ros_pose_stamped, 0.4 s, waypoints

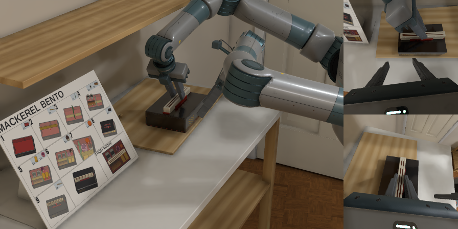R 615 -267 97, -26 -50 -82, -89 46 0, 23. L 539 -128 111, 49 -16 -86, -32 -95 0, 84. Base. Camera 755 1481 880, -6 -90 -44, -100 7 0
right_pose: {position: {x: 0.6153, y: -0.2667, z: 0.0967}, orientation: {x: 0.498, y: -0.815, z: 0.153, w: 0.254}}
right_gripper: {position: 0.0226}
left_pose: {position: {x: 0.5389, y: -0.1282, z: 0.1111}, orientation: {x: 0.951, y: -0.156, z: 0.265, w: 0.041}}
left_gripper: {position: 0.0837}
base: {forward: 0.0000, left: 0.0000, turn_left: 0.000}

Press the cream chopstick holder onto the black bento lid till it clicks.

right_pose: {position: {x: 0.6151, y: -0.2667, z: 0.0958}, orientation: {x: 0.497, y: -0.814, z: 0.156, w: 0.255}}
right_gripper: {position: 0.0002}
left_pose: {position: {x: 0.5573, y: -0.2247, z: 0.1011}, orientation: {x: 0.899, y: -0.213, z: 0.372, w: 0.088}}
base: {forward: -0.0001, left: 0.0000, turn_left: 0.000}
